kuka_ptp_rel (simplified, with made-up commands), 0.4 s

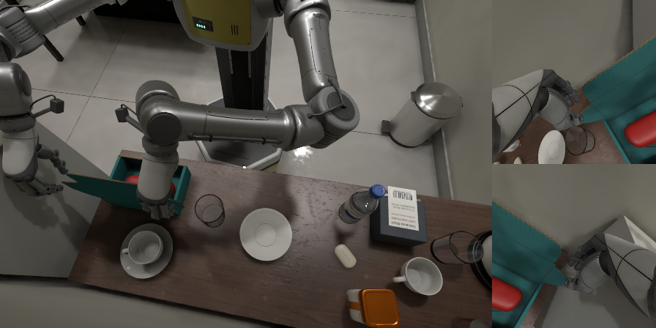R joints 68 54 -39 87 -118 82 -146, 716 -200 215, -1 3 -100, 99 11 -1, 26, tips 15 30 134, 25 72 135, 6 72 135, -11 72 131. L joints 77 40 -46 91 -128 96 -119, 685 65 217, -1 -3 -100, -99 -11 2, 26, tips 15 -30 134, 25 -71 135, 6 -72 135, -11 -72 131. Torso joints 645. Base. Camera 808 317 801, -39 -15 -91, -29 96 -3

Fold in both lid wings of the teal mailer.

R: PTP_REL {A1 -0.67, A2 -0.58, A3 -0.55, A4 0.02, A5 -0.79, A6 -0.85, A7 0.44}
R: GRIP(26.0)
L: PTP_REL {A1 -1.12, A2 -0.15, A3 -0.42, A4 0.39, A5 -0.96, A6 -0.85, A7 0.33}
SET_torso({t1 -2.2})
